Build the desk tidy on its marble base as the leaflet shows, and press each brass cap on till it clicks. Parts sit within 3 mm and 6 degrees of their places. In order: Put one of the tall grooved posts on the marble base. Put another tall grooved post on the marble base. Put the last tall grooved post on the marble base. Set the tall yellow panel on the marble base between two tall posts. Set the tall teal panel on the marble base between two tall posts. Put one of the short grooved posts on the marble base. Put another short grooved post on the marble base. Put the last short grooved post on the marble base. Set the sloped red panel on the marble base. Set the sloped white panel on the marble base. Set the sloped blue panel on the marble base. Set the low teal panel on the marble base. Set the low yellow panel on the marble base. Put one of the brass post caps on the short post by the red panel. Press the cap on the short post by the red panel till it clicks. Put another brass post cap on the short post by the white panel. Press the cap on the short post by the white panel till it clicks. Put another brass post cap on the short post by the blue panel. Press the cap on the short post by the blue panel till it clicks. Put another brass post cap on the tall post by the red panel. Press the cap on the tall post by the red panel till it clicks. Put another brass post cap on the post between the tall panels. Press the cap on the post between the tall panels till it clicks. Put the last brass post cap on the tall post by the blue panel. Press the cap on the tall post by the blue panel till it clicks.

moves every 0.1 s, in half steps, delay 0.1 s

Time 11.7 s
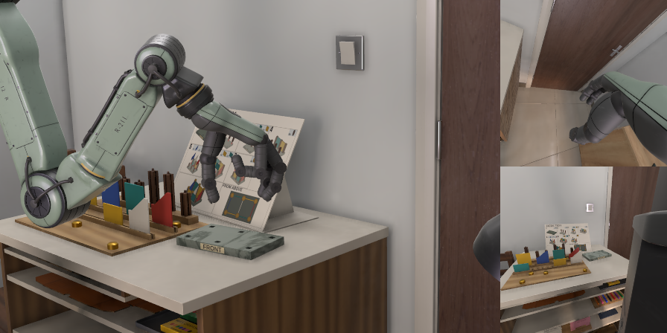C513 R493596587500600499599500517065t520513649i531596650m508599650r486549580e411599602

R471508604502490499500t500510500i500489500m500489500
R472510606502488501500t500509500i500495500m500489500
R472510606502488501500t500509500i500495500m500495500
R472510606502488499500t500508500i500496500m500495500
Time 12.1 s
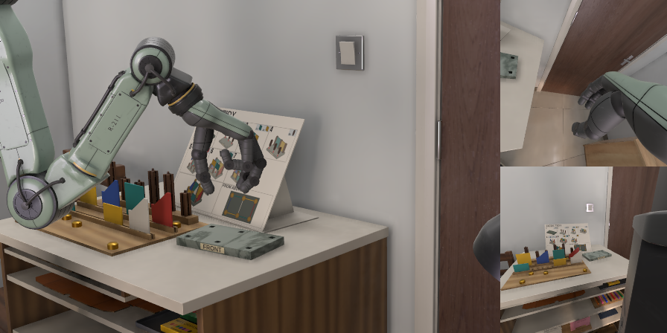C513 R487598611500600500597500525041t520525649i531585650m508585650r486549580e402602611

R471508604502490499500t500503500m500496500
R471508604502490501500i500499500m500499500
R474508605502488499500t500507498i500496499m500496499r500500499
R474510605502488499500t500501500i500499500m500499500r500500499
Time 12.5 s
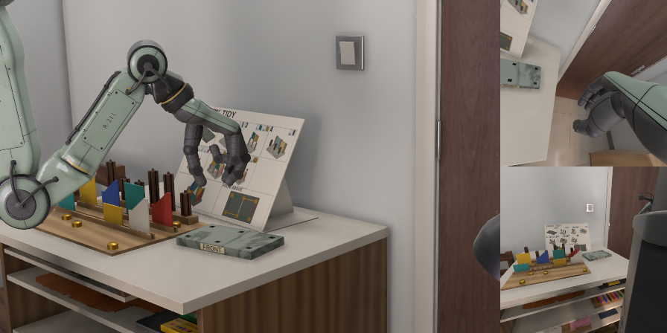C513 R480600634500600500594500533033t520529649i531581650m508582650r486549580e394603616

R472510606502490501500t500503500i500498500m500498500
R472508606502490501500t500498501i500502501m500501501r500500501
R473508601502488499500i500501500r500500501
R475508596502490499500t500499500
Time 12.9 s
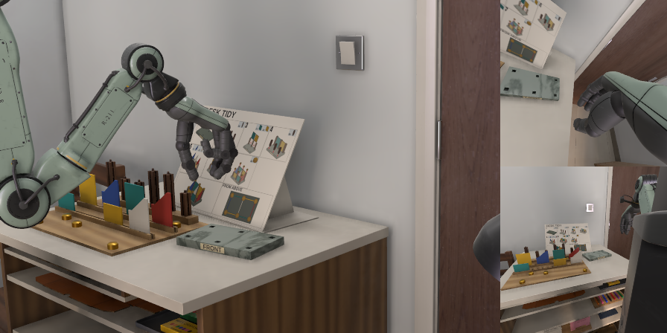C513 R474602657500600499592500540029t520532649i531580650m508581650r486549580e391603618

R476508598502490499500
R475508603502488499500
R474508605502488501500
R472508606502490501500
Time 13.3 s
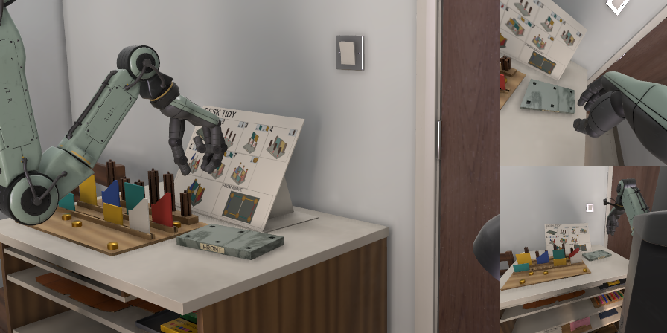C513 R468604679500600499588500548030t520531649i531580650m508581650r486549580e392603621

R472508606502490499500
R472510606502488499500
R474508605502488501500
R474508605501490502500
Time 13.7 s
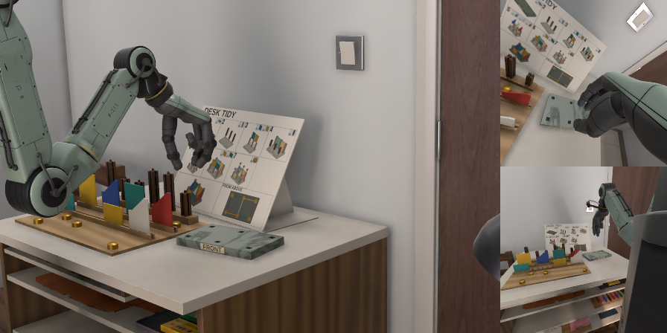C513 R461606702500600499584500555030t520531649i531580650m508581650r486549580e396602629

R474508605502490499500
R474508605502490499500
R473508603502488501500
R473508603502488501500
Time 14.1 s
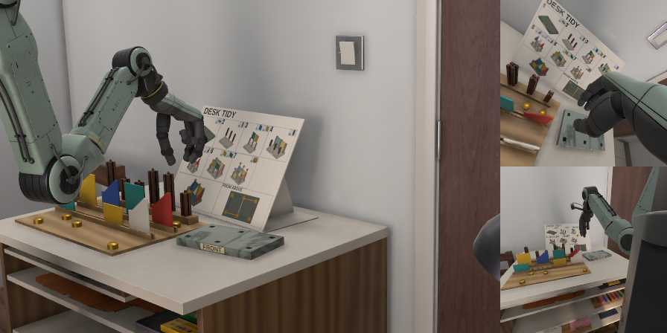C513 R455608725500600499579501561030t520531649i531580650m508581650r486549580e399599641

R475508601502490499500
R476508598502490499500
R477508594502490499500
R479508587502492499500
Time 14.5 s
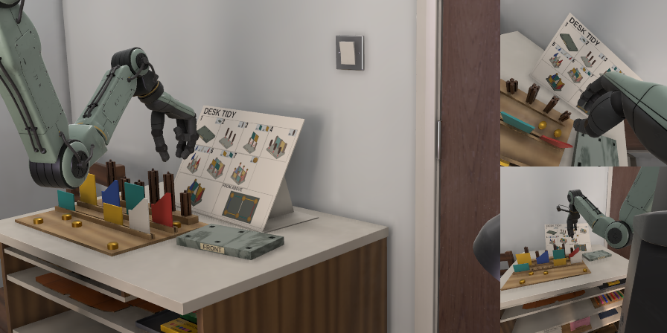C513 R449610748500600499574501567030t520531649i531580650m508581650r486549580e401595654

R483510571502494499500
R488512553502494501500
R494512531
R501508512
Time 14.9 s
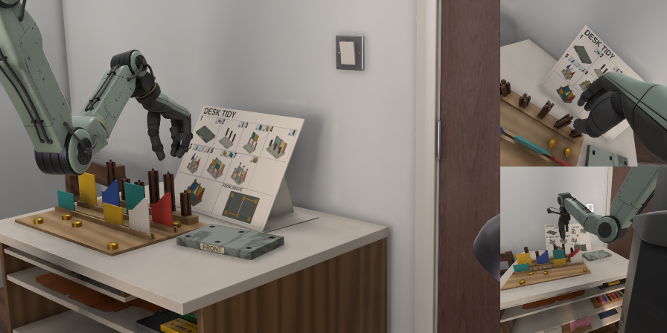C513 R445612762500600499571501571030t520531649i531580650m508581650r486549580e401590663

R502504501502500499500
hold
hold
R502500499
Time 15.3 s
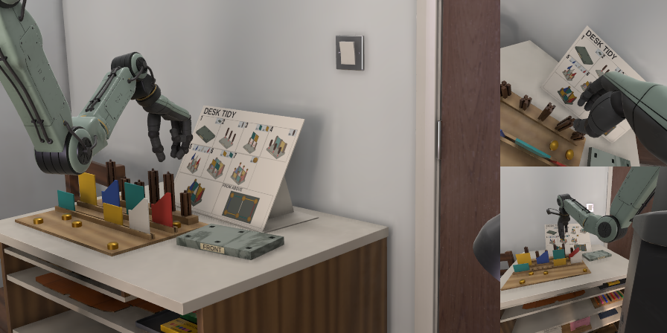C513 R445613763500600500570500571030t520531649i531580650m508581650r486549580e401590664

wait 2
R497508497
R495520495
R494536493
R494550493500502500500
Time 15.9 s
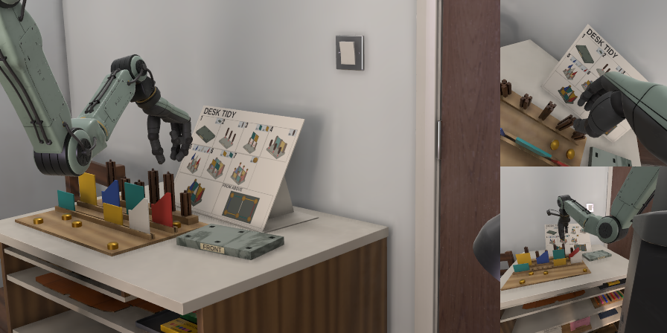C513 R445615762500600500570500571030t520531649i531580650m508581650r486549580e401591662

R496552495
R498544499t500502500i500498500m500497499
R500532500t500505500i500495500m500494499
R500518500
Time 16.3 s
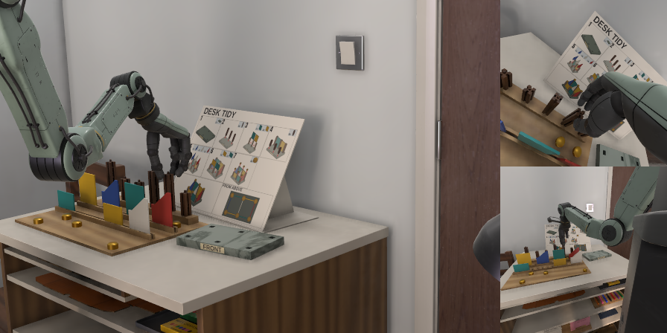C513 R444626761500600500571500570029t520532649i531580650m508581650r486549580e399593659

R500506500t500504500i500495500m500495500
Rt500504500i500495500m500496500
Rt500504500i500495500m500496500
Rt500499500i500497500m500495500
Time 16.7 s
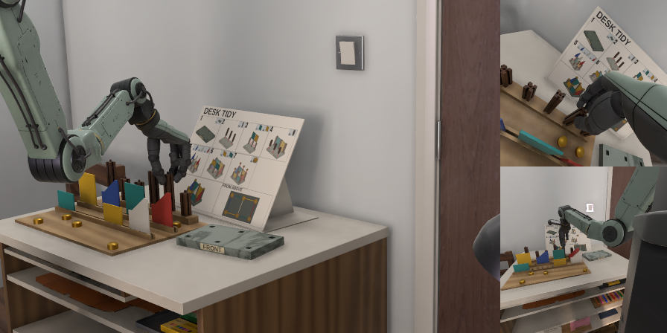C513 R444628761500600500571500570018t520537649i531574650m508574650r486549580e399593658

Rt500506498i499497499m500498499r500500499
Rt501513496i499495498m500496498r500500496
Rt502520494i499493497m500495497
Rt502518495m499493497r500500496
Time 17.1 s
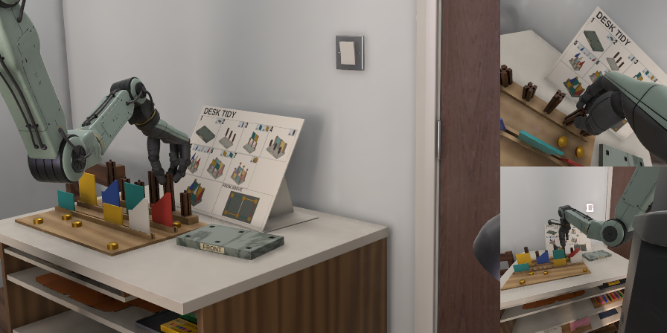C513 R444628761500600500571500570016t519537648i531572650m508572650r486549579e399593658

R500498500i499492497m499492496r500500497
R500488500i498491497r500500497
R500476500r500500497
R500458500t501511497i499494498m500495498r500501497
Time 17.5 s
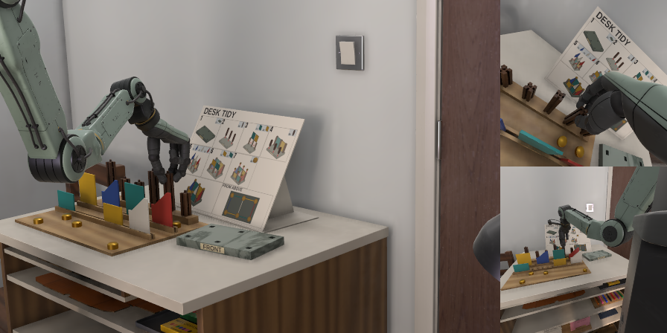C513 R444627761500600500571500570014t520539648i531572650m508572649r486549574e399593658

R502442499r500501497
R505428496r500501497
R510420491500498500500r500501497
R521430479500496500500t501513496i498493498m500494498
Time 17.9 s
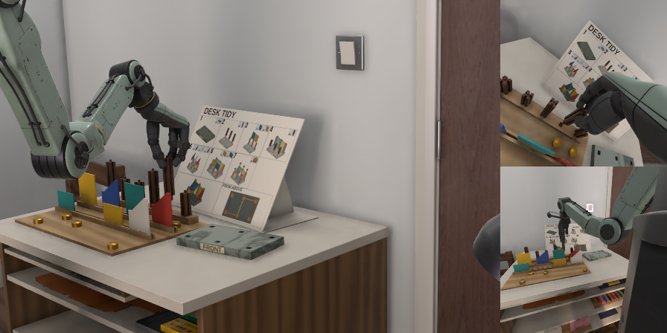C513 R444615761500600500571500570014t520539648i531572650m508572649r486550570e400591661

R534450467498496501500t502515496i498492498m500493498r500501498
R553472452498496501500t502517495i498491497m500492497r500501499
R568486439498496501500t502514496i499492498m500493497r500501499
R575494429500494500500t501512497i499493498m500494497
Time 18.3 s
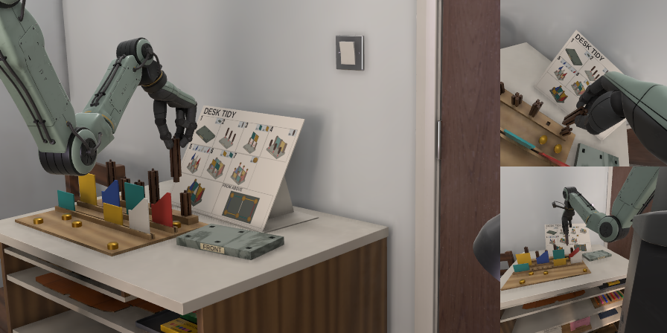C513 R452604754500600500569500572014t520539648i531572650m508573650r486551568e405590661

R577498426500494500500t502514496m499493497
R575504429500496500500t502516495i498492497m499492496
R573506434498496501500t502517495i498491497
R573514434498494499500m500492497
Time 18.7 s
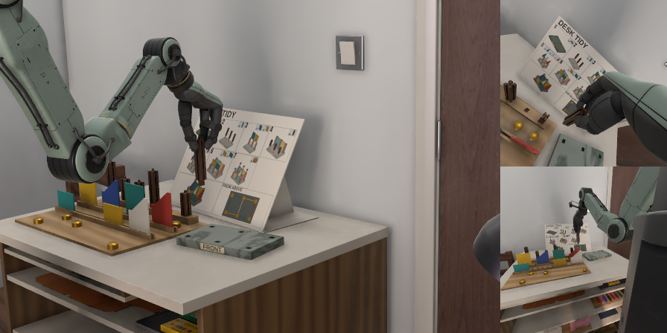C513 R468603739500600500566500575014t520539648i531572650m508572649r486552567e411593653

R576520431
R576528431500496500500
R574534431500494500500
R569538435
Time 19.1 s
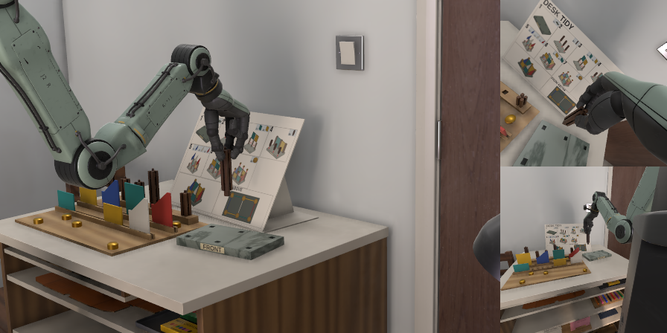C513 R485607724500600500563500578014t520539648i531572650m508572650r486552567e416594646

R567536437499496498500
R566536440499496498500
R563534443499496498500
R549530453
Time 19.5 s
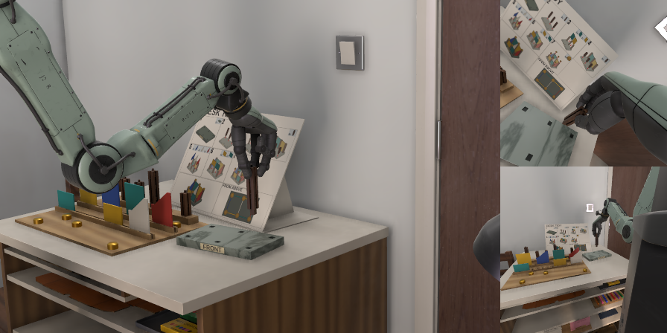C513 R500616710500600500560500580014t520539648i531572650m508572650r486552567e421594640

R534524465500498500500
R519518480
R510512491
R505506496499500498500t501514496i499493498m500493497
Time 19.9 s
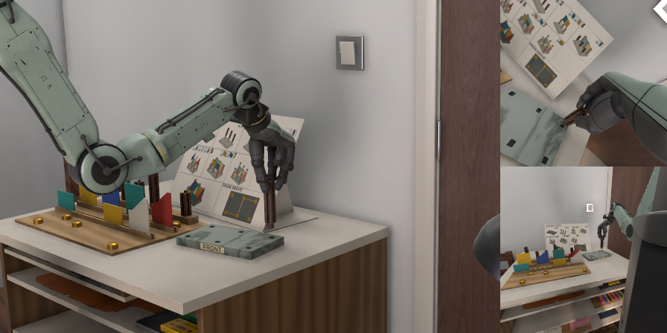C513 R509621702500600500558500581014t520539648i531572650m508572650r486552567e424594636

R502502499t501511497i499494498m500494498
hold
hold
hold
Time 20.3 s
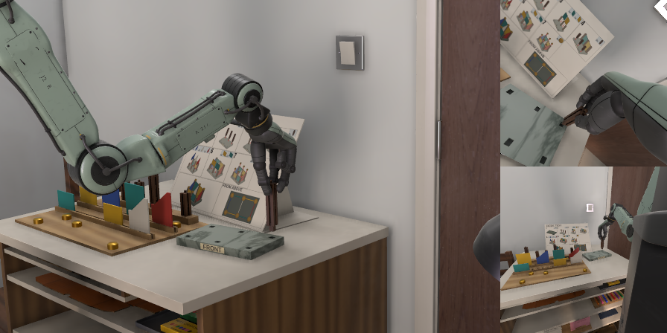C513 R509622701501600500558500581014t520539648i531572650m508572650r486552567e424594636

R498502499500504500500
R498506499500508500500
R498508499502512499500
R498506499502512499500
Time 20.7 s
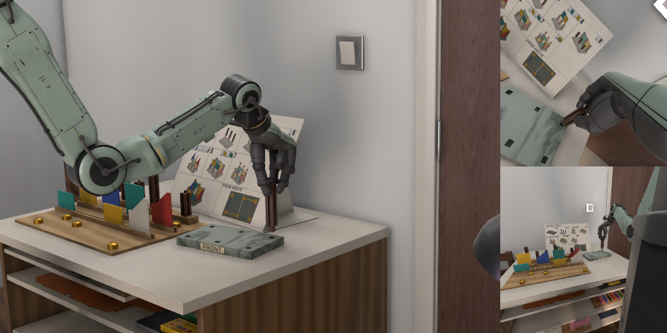C513 R509623701501600500561500579014t520539648i531572650m508572650r486552567e423594636

R498504499
R498500501500502500500
hold
R500500500
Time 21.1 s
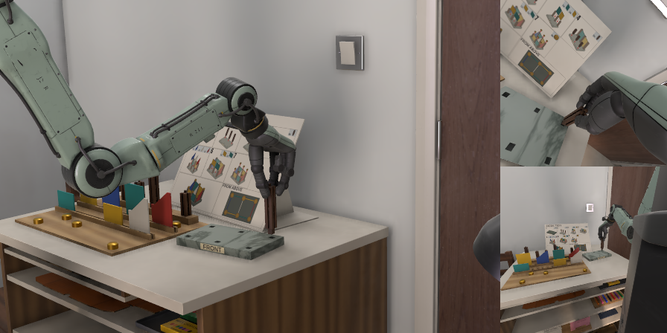C513 R509624701501600500565499576014t520539648i531572650m508572650r486552567e421595635

hold
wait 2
R499504498
R499508498498500499500
R500510500
